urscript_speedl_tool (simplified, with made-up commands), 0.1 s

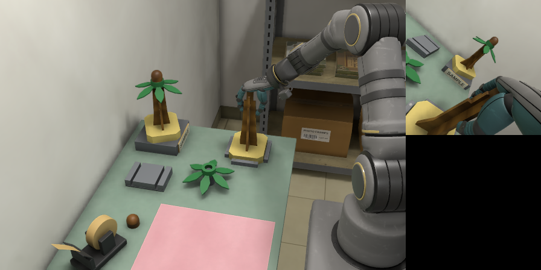R 106 687 1046, -11 99 6, -90 -13 43, 30, tips 13 17 104, 18 60 105, 4 58 105. Base. Camera 1586, -2 59 81, 100 3 0

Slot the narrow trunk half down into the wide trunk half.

speedl(in_tool([0.002, -0.002, 0.008, 0.01, 0.04, 0.05]), a=5)
rq_move(209)
set_thumb([0.000, 0.000, 0.000])
set_index([0.000, 0.000, 0.000])
set_middle([0.000, 0.000, 0.000])
set_base([0.000, 0.000, 0.00])
